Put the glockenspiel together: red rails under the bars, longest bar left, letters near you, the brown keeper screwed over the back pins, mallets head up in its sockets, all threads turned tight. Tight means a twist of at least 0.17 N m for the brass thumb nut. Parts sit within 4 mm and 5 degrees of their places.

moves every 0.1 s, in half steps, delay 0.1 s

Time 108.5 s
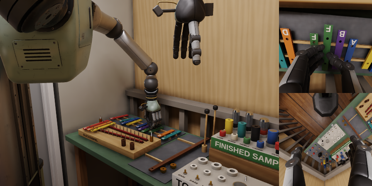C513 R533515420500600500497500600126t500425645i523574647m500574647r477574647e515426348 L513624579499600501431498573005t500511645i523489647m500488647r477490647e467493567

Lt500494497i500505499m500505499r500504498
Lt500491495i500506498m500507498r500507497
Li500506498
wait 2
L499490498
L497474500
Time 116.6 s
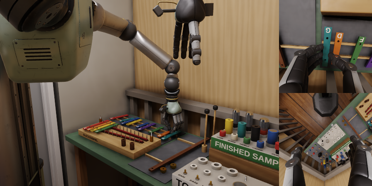C513 R533515420500600500497500600126t500425645i523574647m500574647r477574647e515426348 L537620553499600501431498573013t500516645i523486647m500486646r477486647e484496560

L498518501502502499500
L497520500
L497514500
L497508500
L499502498
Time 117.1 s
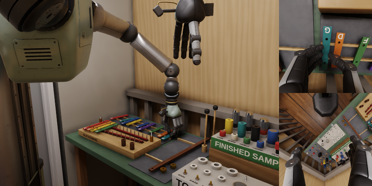C513 R533515420500600500497500600126t500425645i523574647m500574647r477574647e515426348 L537624554499600501432498573013t500516645i523486647m500486646r477486647e485498559

L497500497
hold
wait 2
Lt500496500i500504500m500503500r500503500
Lt500495500i500505500m500505500r500505500
Lt500495500i500501500
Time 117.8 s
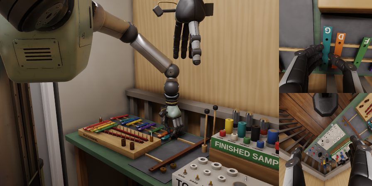C513 R533515420500600500497500600126t500425645i523574647m500574647r477574647e515426348 L537624554499600501432498573010t500515645i523487647m500487646r477487647e485499559

Lt500494500i500499500m500505500r500505500
Lt500494500m500505500r500505500
Lt500495500m500500499r500501500
Lt500497498i500503499m500502499r500502499
Lt500494497i500505499m500504498r500504498
Lt500491495i500506498m500506498r500506497
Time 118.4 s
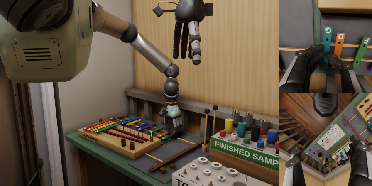C513 R533515420500600500497500600126t500425645i523574647m500574647r477574647e515426348 L537624554499600502432498573003t500510646i523487647m500489647r477489648e485499559

hold
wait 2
L497488500
L497472500
L496444498
L486424499
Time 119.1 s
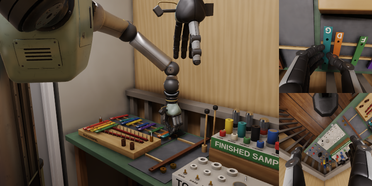C513 R534515420500600500497500600126t500425645i523574647m500574647r477574647e515426348 L537620554499600501432498573003t500510645i523489646m500490647r477490647e484497560

L454436502500498500500
L419460506
L398480510
L400492509500498500500
L397498508
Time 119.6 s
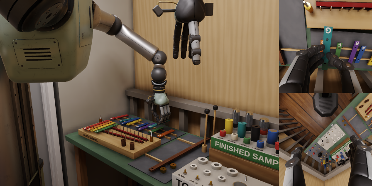C513 R533515420500600500497500600126t500425645i523574647m500574647r477574647e515426348 L519608556499600501431499572003t500510645i523489646m500490647r477490647e466490568

L399498507500498500500
L394498508
L396498507498498501500
L396498507498498501500e415482496
L394498508500498500500e409482491
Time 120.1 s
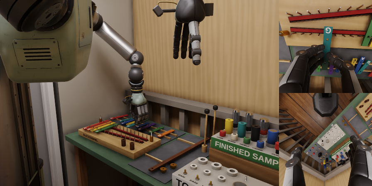C513 R533515420500600500497500600126t500425645i523574647m500574647r477574647e515426348 L491608558499600501430498571003t500510645i523489646m500490647r477490647e443484571

L397496508499498498500e412478488
L397496508500498500500e421474483
L403500506500498500500
L416502506500498500500
L446508504
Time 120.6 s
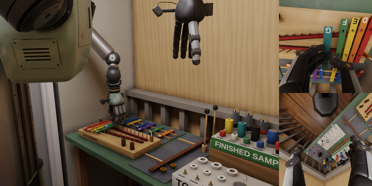C513 R533515420500600500497500600126t500425645i523574647m500574647r477574647e515426348 L463608560499600501428499570003t500510645i523489646m500490647r477490647e420478567

L477512501
L493510498
L497506500
hold
hold
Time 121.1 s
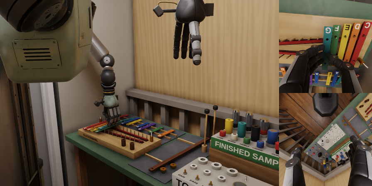C513 R534515420500600500497500600126t500425645i523574647m500574647r477574647e515426348 L459611561499600501428499570003t500510645i523489646m500490647r477490647e417476566

hold
L497498497
hold
hold
L499504498
L499512498500498500500
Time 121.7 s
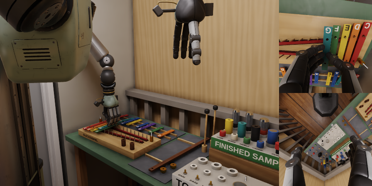C513 R533515420500600500497500600126t500425645i523574647m500574647r477574647e515426348 L458611561499600501428499569003t500510645i523489646m500490647r477490647e417476566

L499516498
L500516497
L497516497
L497514497e524502506
L499508496e526498506
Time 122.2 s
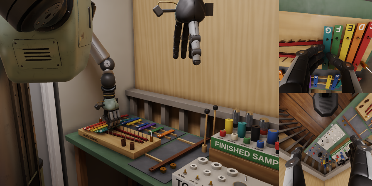C513 R533515420500600500497500600126t500425645i523574647m500574647r477574647e515426348 L458615561499600501427499569003t500510645i523489646m500490647r477490647e422478568

Le519496504
L499502498
hold
hold
Lt500492496m500505498r500505498
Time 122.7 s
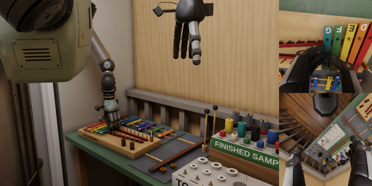C513 R533515420500600500497500600126t500425645i523574647m500574647r477574647e515426348 L458616561499600501428499569003t500510645i523489646m500490647r477490647e425478568

Lt500497498i500501499m500501499r500501499
Lt500503499i500497500m500497499r500497499
Lt500505500i500496500m500496500r500496500
Lt500506501m500496501r500496501
Lt500506502m500497501r500497501
L499494498t500507501m500499500r500499500
L497482500
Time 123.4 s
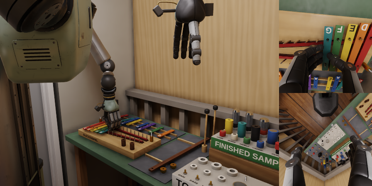C513 R533515420500600500497500600126t500425645i523574647m500574647r477574647e515426348 L459617561499600501428499569009t500513644i523486646m500486647r477486647e425478569

L503474510t500503501
L512470529500502500500t500499500
L524476553
L535488573500504500500
L541496583
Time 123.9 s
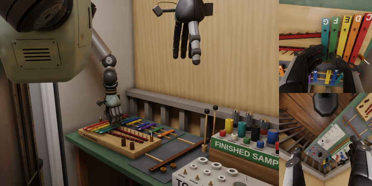C513 R533515420500600500497500600126t500425645i523574647m500574647r477574647e515426348 L461611567499600501428499569014t500517645i523486646m500486646r477486647e422475568

L543500584502504499500
L541500586502504499500
L539498587
L541496586501504502500
L541496586
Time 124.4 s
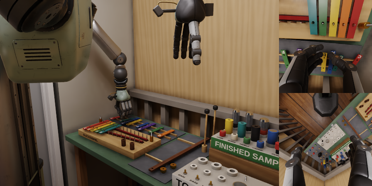C513 R533515420500600500497500600126t500425645i523574647m500574647r477574647e515426348 L473611592499600500430499572013t500517645i523486646m500486646r477486647e433479570

L536506577502504499500
L530522564
L519528541
L507524518
L500516503
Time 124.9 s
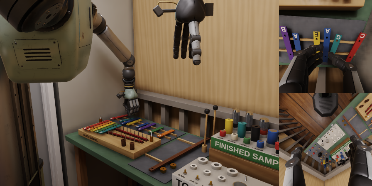C513 R534515420500600500497500600126t500425645i523574647m500574647r477574647e515426348 L483615611499600501432499574013t500517645i523486646m500486646r477486647e448487571

L497508497
L497502497
hold
L499498498
hold
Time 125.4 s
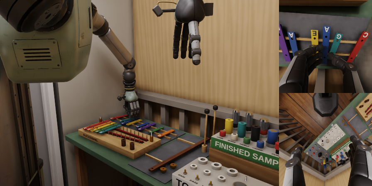C513 R533515420500600500497500600126t500425645i523574647m500574647r477574647e515426348 L483618611499600501432499574013t500517645i523486646m500486646r477486647e450489570

hold
hold
hold
hold
L498510494
L496522493498500501500
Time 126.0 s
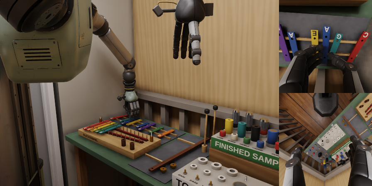C513 R533515420500600500497500600126t500425645i523574647m500574647r477574647e515426348 L483618611500600501432499574013t500517645i523486646m500486646r477486647e450489570

L495524494
L496518495
L496510495
L499504496
hold
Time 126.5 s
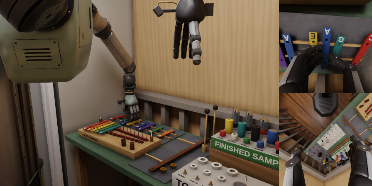C513 R533515420500600500497500600126t500425645i523574647m500574647r477574647e515426348 L482623611499600501432499574012t500516645i523486646m500486646r477486647e453492570

hold
hold
L497500500t500501501
hold
Lt500498500i500502500r500502500
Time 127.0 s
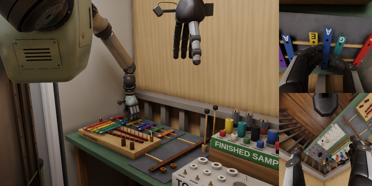C513 R533515420500600500497500600126t500425645i523574647m500574647r477574647e515426348 L482624611499600500432499574012t500516645i523486646m500486646r477486646e454493570

Lt500495500i500504500r500504500
Lr500505500
Lt500495500i500504500r500505500
Lt500494500i500505500r500506500
Lt500494500i500505500r500506500
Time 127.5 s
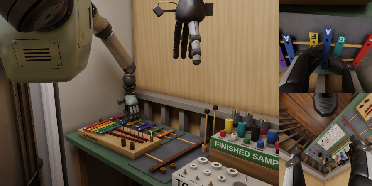C513 R533515420500600500497500600126t500425645i523574647m500574647r477574647e515426348 L482623610499600501432499574008t500512645i523489647m500486646r477489647e454493570

Lt500495500i500502500r500506500
Lt500497499m500501500r500503499
Lt500494496i500504498m500503499r500504497
Lt500490495i500506498m500504499r500506497
Lt500490495i500506497m500504499r500507497
Lm500503499
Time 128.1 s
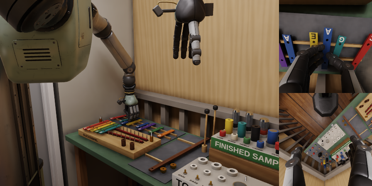C513 R533515420500600500497500600126t500425645i523574647m500574647r477574647e515426348 L482623611499600501432499574004t500510645i523489647m500488646r477489647e454492570

hold
hold
L499488498
L499472498
L496444495
L493422485
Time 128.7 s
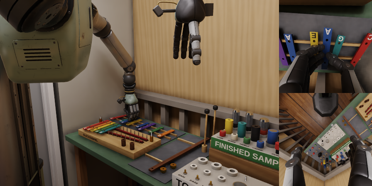C513 R533515420500600500497500600126t500425645i523574647m500574647r477574647e515426348 L482621611499600501432499574001t500510645i523489647m500491645r477489647e452491570

L483432455502498499500
Re501500504 L471458422500498500500e429470497
L465480406500498500500e434480493
L466494401500496500500
L462498399498496501500
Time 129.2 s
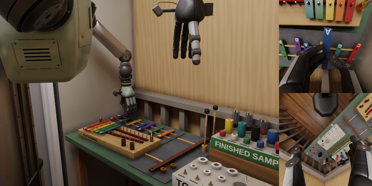C513 R533515419500600500497500600126t500425645i523574647m500574647r477574647e515426348 L477608596499600501431499573001t500510645i523489647m500491645r477489647e433481570

L463498398
L465498399498496501500
L463498400e474492494
L464500408499498498500e479496494
L470502418499498498500e486498496
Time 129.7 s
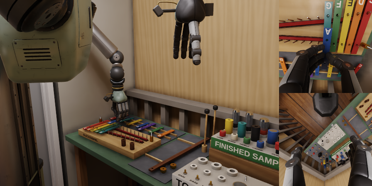C513 R533515420500600500497500600126t500425645i523574647m500574647r477574647e515426348 L468608569498600501429498571001t500510645i523489647m500491645r477489647e423477568

L479508447
L492512475
L495512491
L499506496
L497500497500498500500
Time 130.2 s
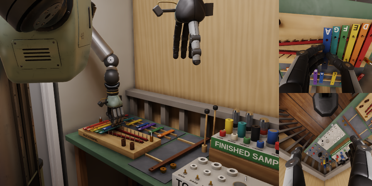C513 R533515420500600500497500600126t500425645i523574647m500574647r477574647e515426348 L464611557499600501429499570001t500510645i523489647m500491645r477489647e423477568

hold
L496498498
hold
hold
hold
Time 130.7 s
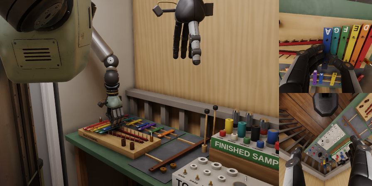C513 R533515420500600500497500600126t500425645i523574647m500574647r477574647e515426348 L463611556499600500428499569001t500510645i523489647m500491645r477489647e423477568

L500504500
L500512500
L499516498500498500500
L497516497
L499516498
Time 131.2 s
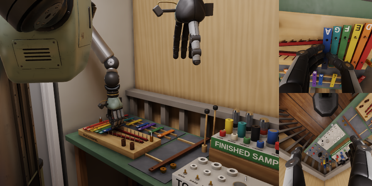C513 R533515420500600500497500600126t500425645i523574647m500574647r477574647e515426348 L464613557498600500428499569001t500510645i523489647m500491645r477489647e425478569

L499512498
L497508497
L497504497e517500501
hold
hold
